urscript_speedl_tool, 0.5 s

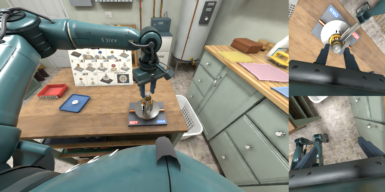R 480 213 123, 0 100 0, 99 0 -17, 110. L 14 299 313, -1 100 -1, -85 -1 -53, 39. Base. Head 10 46. Camera 469, 0 72 70, 100 0 0

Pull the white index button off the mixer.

speedl(in_tool([0.000, 0.000, 0.000, 0.00, 0.00, 0.00]), a=5) # right
rq_move(0) # right
speedl(in_tool([-0.001, 0.000, 0.006, 0.00, 0.00, 0.00]), a=5) # left
rq_move(254) # left
set_base([0.000, 0.000, 0.000])
set_head([0.00, 0.00])
